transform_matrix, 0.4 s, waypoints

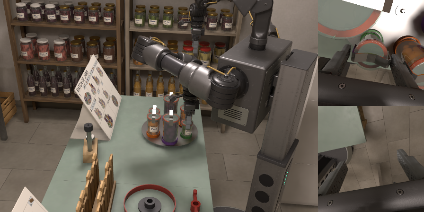R 501 -389 301, -1 0 -100, 51 -86 0, 92. L 308 11 96, 0 0 -100, 51 -86 0, 72. Base. Camera -313 1303 993, 45 -74 -50, -84 -54 4
right matrix: 0.859 0.513 -0.006 0.501 0.513 -0.859 -0.001 -0.389 -0.006 -0.002 -1.000 0.301; gripper: 0.092
left matrix: 0.861 0.509 0.001 0.308 0.509 -0.861 0.000 0.011 0.001 0.000 -1.000 0.096; gripper: 0.072
base: 0.000 0.000 0.000

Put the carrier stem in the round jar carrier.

right matrix: 0.859 0.513 -0.006 0.501 0.513 -0.859 -0.002 -0.389 -0.006 -0.002 -1.000 0.301
left matrix: 0.861 0.509 -0.001 0.310 0.509 -0.861 0.001 0.014 0.000 -0.002 -1.000 0.131
base: 0.000 0.000 -0.001
